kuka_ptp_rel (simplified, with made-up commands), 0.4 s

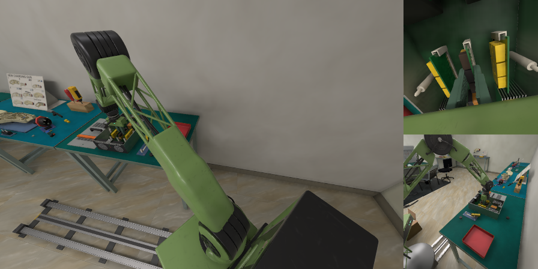R joints -8 46 91 0 43 57, 927 126 39, 0 0 -100, 76 65 0, 15. Torso joints 565. Camera 6 142 693, 57 -47 -67, -63 -78 0

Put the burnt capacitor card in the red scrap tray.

PTP_REL {A1 0.01, A2 -1.14, A3 -0.59, A4 0.00, A5 1.73, A6 -0.01}
GRIP(0.1)
